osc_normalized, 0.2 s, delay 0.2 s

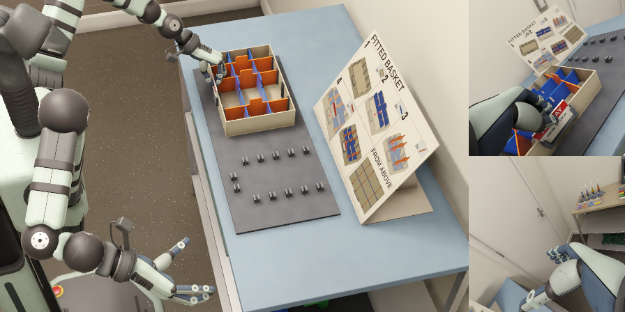R 316 -453 365, 92 30 -26, 20 -92 -34, 81, tips 13 -10 103, 18 89 104, 3 90 105, -11 90 102. L 525 290 90, 3 -26 -97, -96 27 -10, 0, tips 13 -33 104, 18 -46 105, 4 -45 105, -10 -41 103. Base. Camera 226 -1112 1432, 16 63 -76, 96 -27 -2

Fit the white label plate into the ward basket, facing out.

[0.000, 0.000, 0.000, 0.000, 0.000, 0.000, -1.00, 0.000, 0.000, 0.000, 0.000, 0.000, 0.000, 0.000, 0.000, 0.000, 0.000, 0.000, 0.000, 0.000, 0.000, 0.000, 0.000, 0.000, 0.000, 0.95, 0.000, 0.011, 0.002, 0.000, -0.006, 0.000, 0.000, -0.006, -0.001, 0.000, -0.006, 0.000, 0.000, 0.000, 0.000]
